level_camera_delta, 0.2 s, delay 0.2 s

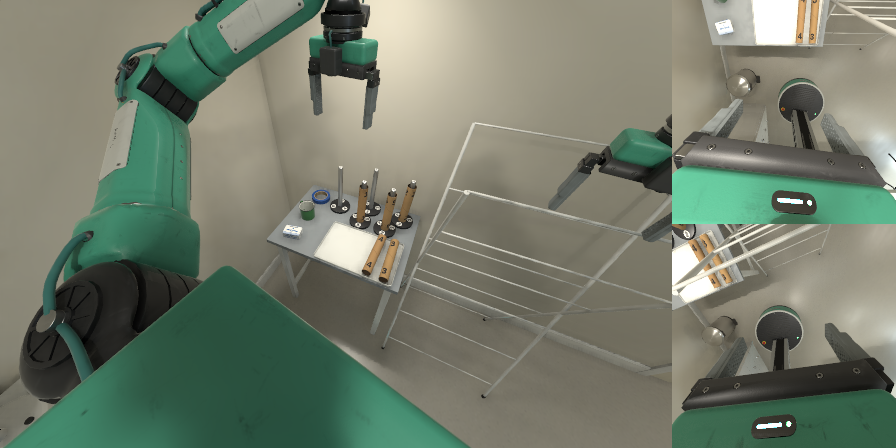R 422 253 250, 0 100 0, 82 0 -57, 110. L 11 184 473, 0 100 0, 82 0 -57, 110. Base. Head 35 47. Camera 914, 0 73 68, 100 0 0

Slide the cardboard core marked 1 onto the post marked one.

R500500501 L500500501 B593525456 E500499
